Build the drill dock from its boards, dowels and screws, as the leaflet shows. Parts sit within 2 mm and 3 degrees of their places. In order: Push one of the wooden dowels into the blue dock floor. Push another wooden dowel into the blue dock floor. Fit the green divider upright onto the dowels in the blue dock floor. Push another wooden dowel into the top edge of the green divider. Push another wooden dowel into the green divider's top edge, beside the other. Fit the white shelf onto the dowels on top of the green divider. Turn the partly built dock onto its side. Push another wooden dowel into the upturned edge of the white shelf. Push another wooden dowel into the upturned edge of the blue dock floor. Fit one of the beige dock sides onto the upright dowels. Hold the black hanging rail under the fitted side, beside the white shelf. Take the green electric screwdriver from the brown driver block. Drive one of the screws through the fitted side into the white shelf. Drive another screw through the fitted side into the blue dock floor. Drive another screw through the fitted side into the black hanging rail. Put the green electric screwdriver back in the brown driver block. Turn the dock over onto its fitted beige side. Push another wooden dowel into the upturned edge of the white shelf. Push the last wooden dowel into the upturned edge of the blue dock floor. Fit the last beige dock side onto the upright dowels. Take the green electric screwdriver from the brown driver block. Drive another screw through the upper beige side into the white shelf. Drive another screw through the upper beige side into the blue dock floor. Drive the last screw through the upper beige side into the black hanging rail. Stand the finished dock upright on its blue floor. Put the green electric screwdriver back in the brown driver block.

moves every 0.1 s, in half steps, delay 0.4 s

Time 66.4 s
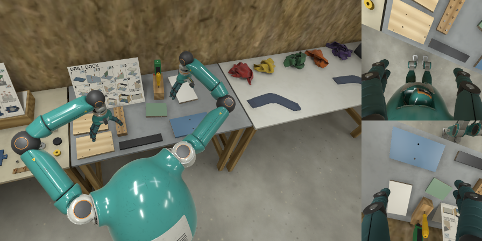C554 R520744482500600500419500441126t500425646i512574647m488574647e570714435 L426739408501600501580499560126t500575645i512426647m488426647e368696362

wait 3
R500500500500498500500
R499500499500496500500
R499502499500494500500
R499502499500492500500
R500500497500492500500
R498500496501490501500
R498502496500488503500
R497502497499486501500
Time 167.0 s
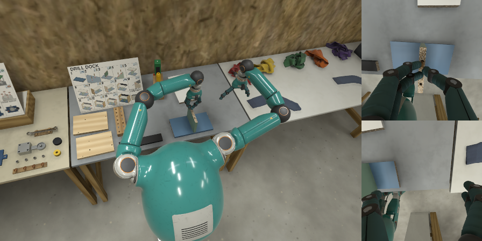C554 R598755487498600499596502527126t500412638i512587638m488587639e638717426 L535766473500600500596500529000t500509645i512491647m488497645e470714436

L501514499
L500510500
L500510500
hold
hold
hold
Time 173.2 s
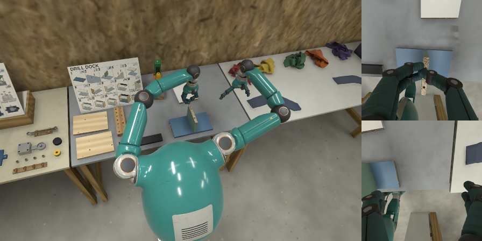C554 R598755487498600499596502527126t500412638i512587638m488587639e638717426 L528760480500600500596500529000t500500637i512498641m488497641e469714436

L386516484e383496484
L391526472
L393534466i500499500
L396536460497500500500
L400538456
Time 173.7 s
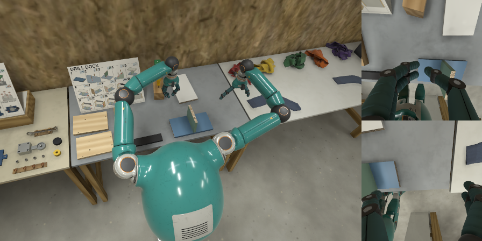C554 R598755487498600499596502527126t500412638i512587638m488587639e638717426 L499755485500600501596500528010t500514645i512487646m488487646e447710436

L403540453
L404540449
L408542444
L409542440e421512426
L412542437
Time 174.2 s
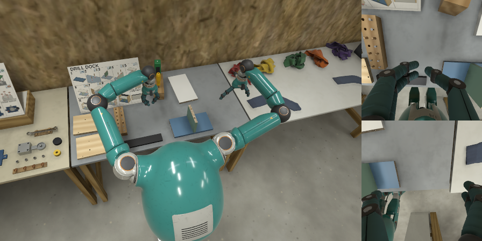C554 R598755487498600499596502527126t500412638i512587638m488587639e638717426 L470764474500600500596500528011t500515645i512486646m488487646e416714427

L413540435
L416540432
L420538434
L437536444
L455534460
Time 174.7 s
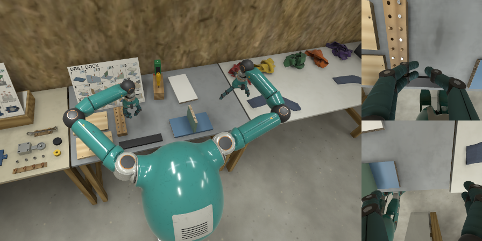C554 R598755487498600499596502527126t500412638i512587638m488587639e638717426 L444776458500600500596500528011t500515645i512486646m488487646e393719408

L475534477
L490534491
L497522497
hold
hold
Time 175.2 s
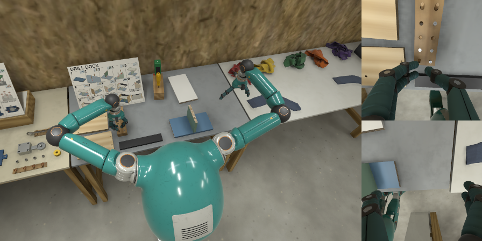C554 R598755487498600499596502527126t500412638i512587638m488587639e638717426 L427786444500600500596500528011t500515645i512486646m488486646e380722387

L500506500
L500512500
L501520499500500497500
L501524499
L500518500
L500512500
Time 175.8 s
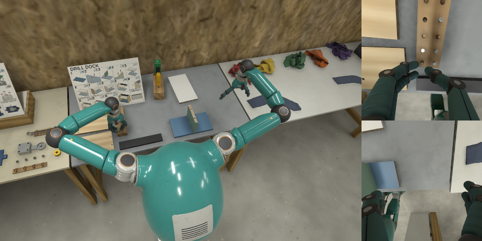C554 R598755487498600499596502527126t500412638i512587638m488587639e638717426 L426790443500600500596500528011t500515645i512486646m488486646e379724385

Le503494503
hold
hold
hold
hold
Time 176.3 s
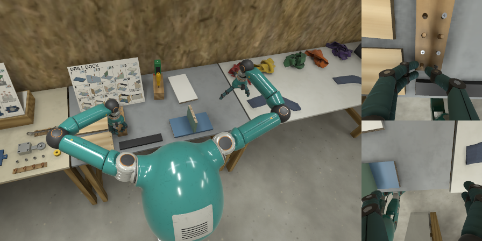C554 R598755487498600499596502527126t500412638i512587638m488587639e638717426 L426795443501600500596499528011t500515645i512486646m488486646e379726386

hold
L499500501
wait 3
Lt500496500i500504500m500504500
hold
Lt500496500i500505500m500504500
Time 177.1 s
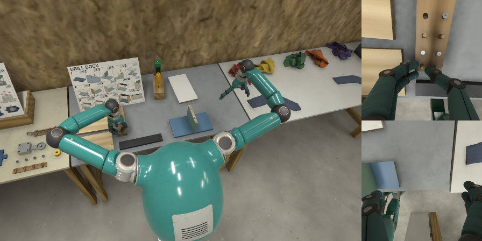C554 R598755487498600499596502527126t500412638i512587638m488587639e638717426 L426795443501600500596499528011t500515645i512486646m488486646e379725386

Lt500496500i500505500m500505500
Lt500496500i500505500
Lt500501500i500499500m500505500
Lt500498499i500502499m500501499
Lt500496498i500504498m500501499
hold
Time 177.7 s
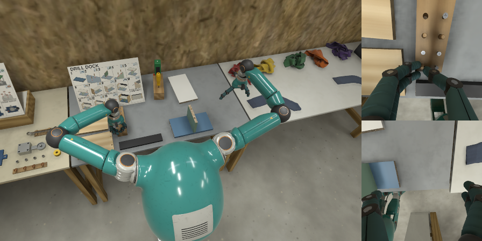C554 R598755487498600499596502527126t500412638i512587638m488587639e638717426 L426795443501600500596499528002t500510645i512491647m488492647e379725386

hold
Lm500501500
Li500505498
hold
hold
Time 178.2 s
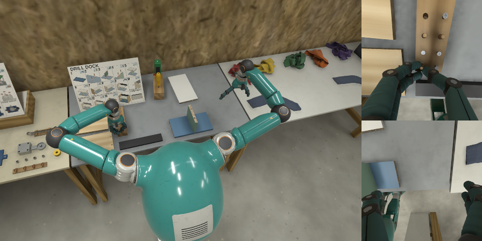C554 R598755487498600499596502527126t500412638i512587638m488587639e638717426 L426795443501600500596499528000t500509645i512491647m488494646e379725386

hold
hold
hold
hold
hold
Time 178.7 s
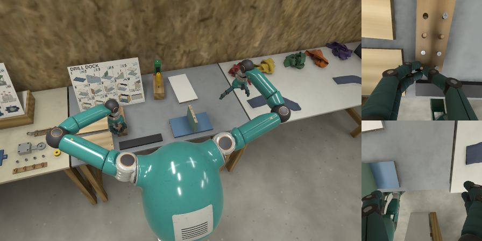C554 R598755487498600499596502527126t500412638i512587638m488587639e638717426 L426795443501600500596499528000t500509645i512491647m488495646e379725386

hold
hold
hold
hold
hold
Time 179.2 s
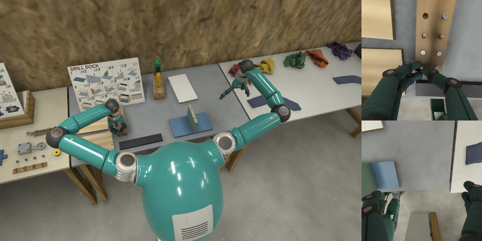C554 R598755487498600499596502527126t500412638i512587638m488587639e638717426 L426795443501600500596499528000t500509645i512491647m488495646e379725386

L500494500
L500486500
L500476500
L501468501
L510460501
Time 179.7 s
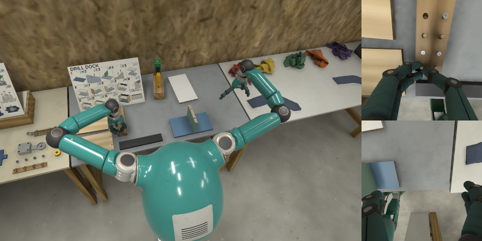C554 R598755487498600499596502527126t500412638i512587638m488587639e638717426 L426795443501600500596499528000t500509645i512491647m488495646e379725386

L521456503
L548464506
L577472510499500501500
L594476512e535490575
L597478512e542486576
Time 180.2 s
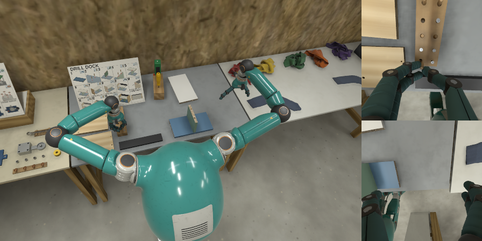C554 R598755487498600499596502527126t500412638i512587638m488587639e638717426 L428786443501600500596499528000t500509645i512491647m488495646e380722385

L597478512e548482572
L597476512
L597476512
L598476513
L598478513
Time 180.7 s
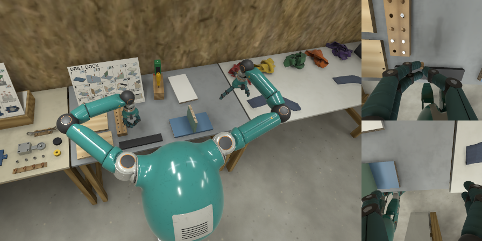C554 R598755487498600499596502527126t500412638i512587638m488587639e638717426 L450779446500600500596500528000t500509645i512491647m488495646e387720401

L598478513e578480557
L597476512e581474548
L597476512
L598478513
L598478513
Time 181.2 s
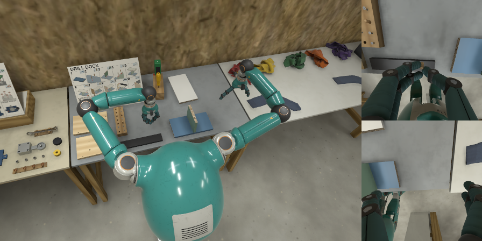C554 R598755487498600499596502527126t500412638i512587638m488587639e638717426 L477773449500600499596500528000t500509645i512491647m488495646e406716420

L598476513
L597476512
L597478512
L597478512503500500500
L597478512
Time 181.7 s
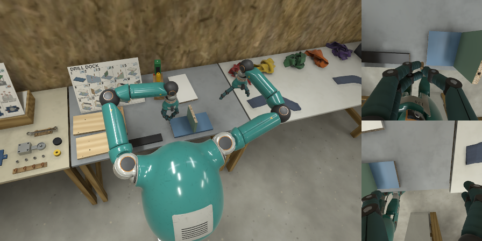C554 R598755487498600499596502527126t500412638i512587638m488587639e638717426 L505766452500600499596500528000t500509645i512491647m488495646e430710432

L591478512
L568490508
L543506506
L520520505
L509524502
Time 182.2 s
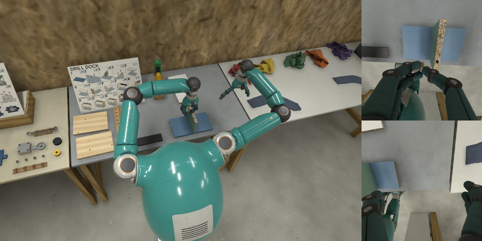C554 R598755487498600499596502527126t500412638i512587638m488587639e638717426 L531760455500600500596500528000t500509645i512491647m488495646e457707435

L503518500
hold
hold
hold
L500510503496500504500
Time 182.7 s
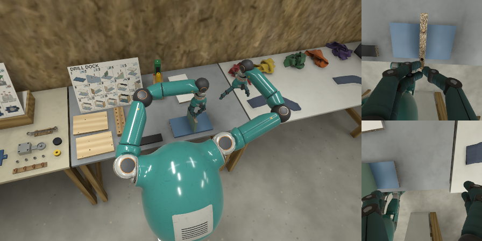C554 R598755487498600499596502527126t500412638i512587638m488587639e638717426 L540763456500600500596500528000t500509645i512491647m488495646e468709435

L500520503493500510500
L501518501495500509500
hold
hold
hold
L501502499
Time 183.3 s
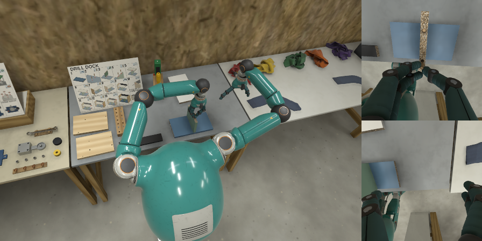C554 R598755487498600499596502527126t500412638i512587638m488587639e638717426 L540765457497600498596504528000t500509645i512491647m488495646e471711435

L501506499
L501512499
L500514497
L499510499
L499506501t500498499
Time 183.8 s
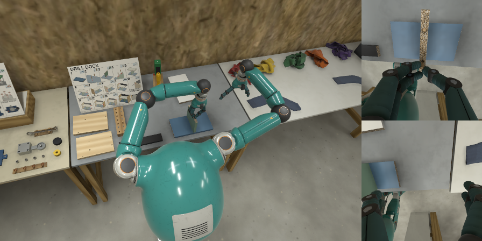C554 R598755487498600499596502527126t500412638i512587638m488587639e638717426 L540766457495600497596505528000t500509645i512491647m488495646e472711435

L500504500i500501500
hold
hold
Lt500499500
hold
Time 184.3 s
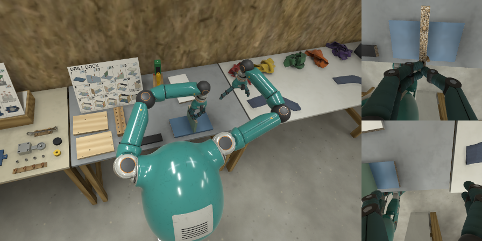C554 R598755487498600499596502527126t500412638i512587638m488587639e638717426 L540769456495600497596505528000t500507644i512495645m488495646e472713436

hold
Lt500498500
Li500501500
Lm500501500
Lt500498499
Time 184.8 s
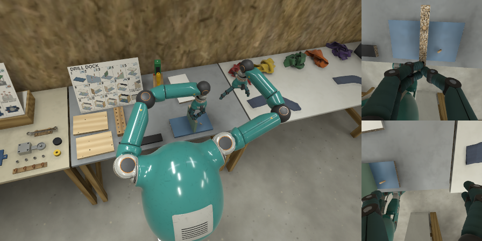C554 R598755487498600499596502527126t500412638i512587638m488587639e638717426 L540769456495600497596505528000t500506644i512495645m488495646e472713436

hold
Lt500507503i500493503m500493503
Lt500524507i500472507m500473506
Lt500551506i500449505m500449505
Lt500556500i500444499m500444499
Lt500542496i500462496m500461496
Lt500524495i500475494m500474494
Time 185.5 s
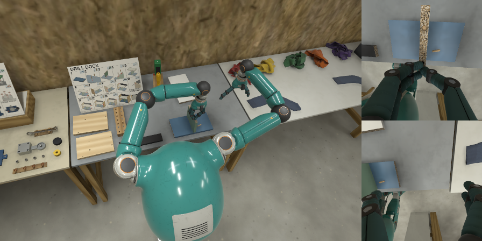C554 R598755487498600499596502527126t500412638i512587638m488587639e638717426 L540769456495600497596505528000t500506645i512494646m488494647e472713436

Lt500512496m500487496
hold
R501500501 L501500501500502500500t500500498i500501499m500501499
R508500512 L503500503500510500500t500490499i500511499m500511499
R517500529 L504498504497520500500t500488500i500511500m500512500
